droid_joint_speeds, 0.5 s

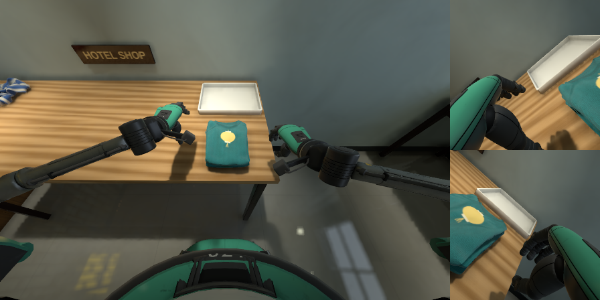R joints 52 77 -76 141 4 -54 79, 429 -170 928, 36 8 -93, 91 19 37, 35, tips 15 22 124, 21 71 125, 4 72 125, -13 72 121, -27 75 110. L joints 45 61 -59 129 8 -60 68, 505 148 945, 41 -5 -91, -90 13 -41, 96, tips 16 12 123, 21 -102 125, 4 -106 126, -13 -107 122, -28 -104 102. Torso joints 277. Base. Head 0 48. Camera 116 -3 1322, 60 0 -80, 0 -100 0

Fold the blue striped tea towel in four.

[0.00, 0.01, 0.00, 0.00, 0.00, 0.01, 0.01, 0.64, 0.000, 0.000, 0.000, 0.000, 0.000, 0.000, 0.000, 0.000, 0.000, 0.000, 0.000, 0.000, 0.000, 0.000, 0.000, 0.00, 0.00, 0.00, 0.01, 0.00, -0.01, 0.00, 0.00, 0.000, 0.000, 0.000, 0.000, 0.000, 0.000, 0.000, 0.000, 0.000, 0.000, 0.000, 0.000, 0.000, 0.000, 0.000, 0.000, 0.007, 0.086, -0.002, 0.00, 0.00]
